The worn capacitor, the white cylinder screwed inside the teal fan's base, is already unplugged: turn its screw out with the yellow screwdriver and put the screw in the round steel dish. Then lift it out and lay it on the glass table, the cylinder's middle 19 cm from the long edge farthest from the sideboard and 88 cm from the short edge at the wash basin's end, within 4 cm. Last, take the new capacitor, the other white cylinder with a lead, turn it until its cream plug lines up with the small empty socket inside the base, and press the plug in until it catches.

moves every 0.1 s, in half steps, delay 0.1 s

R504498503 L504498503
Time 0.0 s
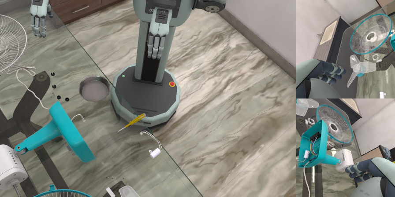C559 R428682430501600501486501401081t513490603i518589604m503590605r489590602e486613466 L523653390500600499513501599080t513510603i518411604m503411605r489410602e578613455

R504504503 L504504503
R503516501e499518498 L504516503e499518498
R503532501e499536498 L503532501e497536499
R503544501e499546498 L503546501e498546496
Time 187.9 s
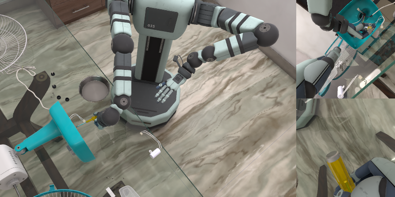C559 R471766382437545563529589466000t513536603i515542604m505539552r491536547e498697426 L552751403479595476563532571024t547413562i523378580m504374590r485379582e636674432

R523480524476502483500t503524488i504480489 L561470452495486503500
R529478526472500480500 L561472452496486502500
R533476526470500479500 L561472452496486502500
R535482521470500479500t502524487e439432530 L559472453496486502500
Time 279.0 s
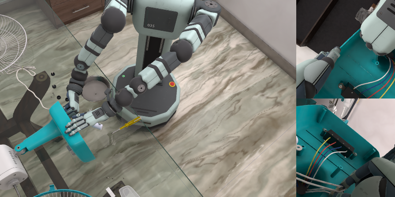C559 R438746366429531437562484423000t512532604i514546606m505538552r492537546e489672432 L466741354463588471576547545025t547413562i523380579m504370584r485377581e556696422

hold
R503502501 L505528506i500501503
R506500504t505525488i505474486
R509500504499500498500 Lm500503504
R513498507497500495500 Li500502503m500504504r500514513
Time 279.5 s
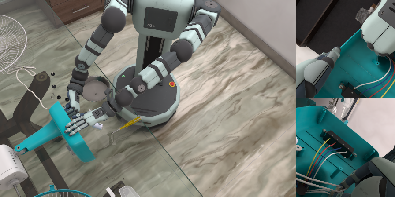C559 R439746367429531436562484423000t512532604i514546606m505538552r492537546e489671432 L466741354462588471576547545026t547413562i523380581m504368583r485378581e556696422

R512498510495500494500
R513498509494498492500t506524488i505475486 Li499502503
R511498508494498492500 Li499502502
R510500506495498494500 Lm500502502
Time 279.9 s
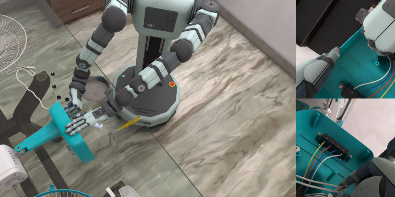C559 R441745369431532435562478424000t512532604i514546606m505538552r492537546e490671432 L465741354462588471576547545025t547413562i522379581m504372586r485378581e556696422

R505500502496500496500 Li500502502
R500500500498500496500 Li500502503
R496500497 Lm501502502
R495502494 Lr500515514
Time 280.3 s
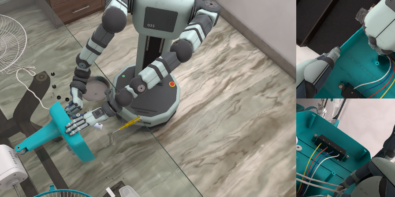C559 R442745369432533434561474425000t512532604i514546605m505538552r492537546e490671432 L465741354462588471576547545025t547413562i522379581m503372586r485378581e556696422

R492502493
R491502496 Li499502502m500502503
R496500496 L507528505
R498500496 Li499502502m500501502
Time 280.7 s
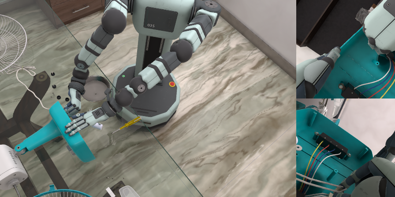C559 R440746368433533434561474425000t512532604i514546605m505538552r492537546e489673431 L465741354462588471576547545025t547413562i522379581m504372586r485378581e556696422

Li500502503m500501501
hold
Lr500515514
L507530505i499504504
L507534505i499505505
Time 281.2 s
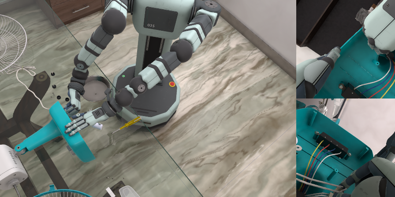C559 R440746368433533434561474425000t512532604i514546605m505538552r492537546e489673431 L466741354462588471576547545025t547413562i523378580m504372586r485378582e556696422

L507536505i499504504
L507538505i500502502m500500501
hold
Rt506524489i505476487 L507538505r500516514
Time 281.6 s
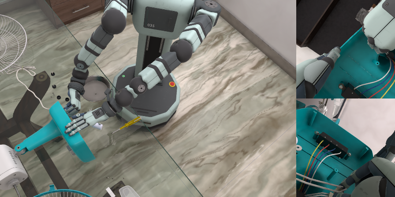C559 R440746368433533434561474425000t512532604i514546605m505538552r492537546e489673431 L465741354462588470576548545025t547413562i522380581m504371585r485378581e556696422

L507540505
hold
Lm500504504
hold
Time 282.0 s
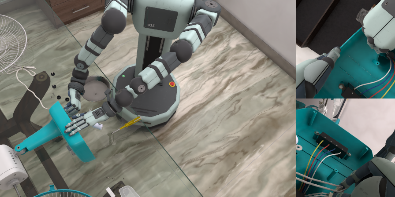C559 R440746368433533434561474425000t512532604i514546605m505538552r492537546e489673431 L465741353462587470575548544026t547413562i523380581m504369583r485378582e556697422

Li499502503
Lm500502502
R498500496 L508538507m500502503r501517515
R497500495 L508540507i499504505m500503503
